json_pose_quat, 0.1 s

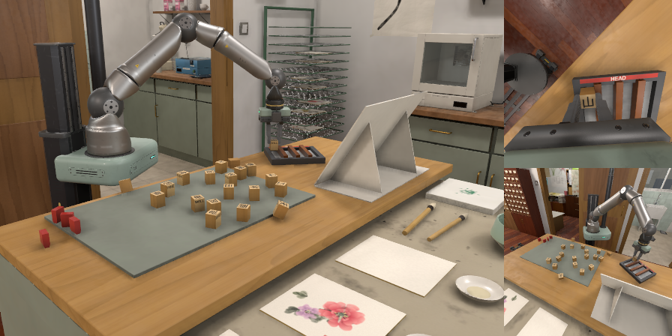R 564 264 60, 0 1 -100, 94 35 0, 27. Base. Camera 835 -1341 468, -21 93 -30, 98 22 1
{"arm": {"position": [0.564, 0.264, 0.060], "rotation": [0.002, -0.569, -0.822, -0.002], "gripper": 0.027}, "base": [0.000, 0.000, 0.000]}

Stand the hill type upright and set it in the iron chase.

{"arm": {"position": [0.564, 0.265, 0.055], "gripper": 0.000}}
